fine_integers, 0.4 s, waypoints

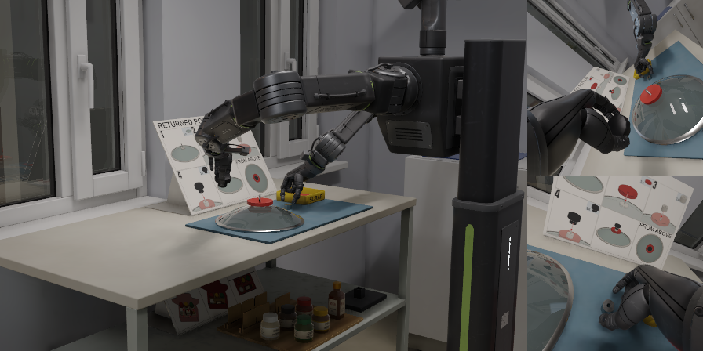R 508 -38 40, 11 33 -94, 96 -28 1, 26, tips 13 12 105, 13 65 106, 5 37 62, -9 34 56, -18 33 50. L 476 292 156, 24 -24 -94, -46 82 -33, 34, tips 13 -17 104, 18 -63 106, 3 -64 105, -10 -58 103, -23 -59 92. Base. Camera -732 1701 494, 60 -78 -18, -79 -61 0
50813,-3831,4010,-23290,-17430,-4280,2582,1282,1235,10484,1282,6497,10560,513,3658,6234,-857,3383,5552,-1807,3286,5015,47622,29231,15626,-7623,28318,-4496,3445,1265,-1676,10445,1780,-6334,10558,327,-6429,10495,-1041,-5780,10258,-2276,-5926,9170,0,0,0

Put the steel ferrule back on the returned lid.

50827,-3899,2858,-23282,-17468,-4315,1953,1296,1517,10428,1286,6322,10505,515,3656,6299,-857,3382,5576,-1785,3287,5017,47628,29214,15636,-7624,28319,-4502,1931,1333,-3065,10149,1726,-5458,10425,364,-5909,10380,-1041,-5776,10261,-2271,-5913,9168,-9,17,2
